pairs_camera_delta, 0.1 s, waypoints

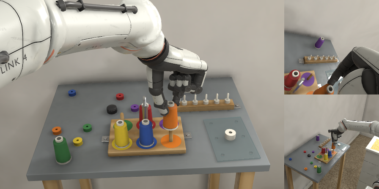R 70 21 845, 6 82 57, 66 -46 59, 12, tips 22 42 177, 22 88 178, 9 64 89, -14 61 79, -31 59 72. Camera 627, -5 -83 -55

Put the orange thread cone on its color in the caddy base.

position x=+3 y=+5 z=+4 rotation rx=-0.4 ry=+0.0 rz=+0.1 grip=-12 thumb thumb_x=+1 thumb_y=+15 thumb_z=-4 index index_x=+2 index_y=-15 index_z=-4 middle middle_x=+1 middle_y=-1 middle_z=+0 ring ring_x=+0 ring_y=+0 ring_z=-1 little little_x=+1 little_y=-1 little_z=+1
